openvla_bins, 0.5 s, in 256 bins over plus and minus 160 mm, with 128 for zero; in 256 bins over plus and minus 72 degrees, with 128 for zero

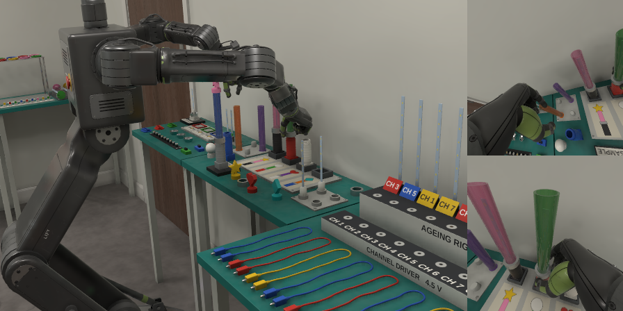R 187 -75 1796, -21 66 72, 89 -18 42, 22, tips 15 21 124, 15 73 125, 6 43 74, -9 40 66, -22 40 59. L -1 -215 1864, 6 95 31, -61 27 -74, 20, tips 15 -22 124, 15 -72 125, 7 -44 74, -10 -40 66, -21 -39 60. Base. Camera 1352, -6 -95 -31

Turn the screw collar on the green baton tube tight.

128 128 128 129 146 134 6 129 137 126 130 119 126 128 128 126 128 128 126 128 128 125 128 128 128 128 128 128 54 128 128 128 128 128 128 128 128 128 128 128 128 128 128 128 128 128 128
